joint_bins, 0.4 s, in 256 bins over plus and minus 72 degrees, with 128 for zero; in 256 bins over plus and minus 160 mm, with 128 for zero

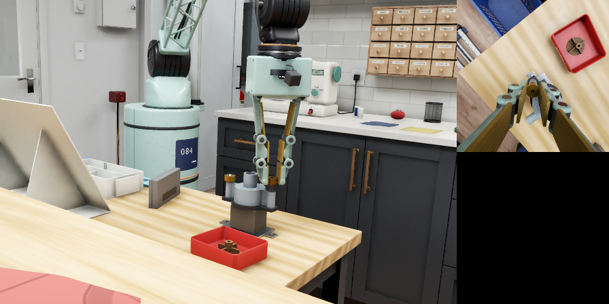R joints 32 50 80 0 50 -168, 804 -492 962, 0 0 -100, -70 -71 0, 23. Torso joints 153. Camera 1314 -1351 1196, -58 79 -19, 80 60 4

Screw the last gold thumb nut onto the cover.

128 128 128 128 128 128 0 128
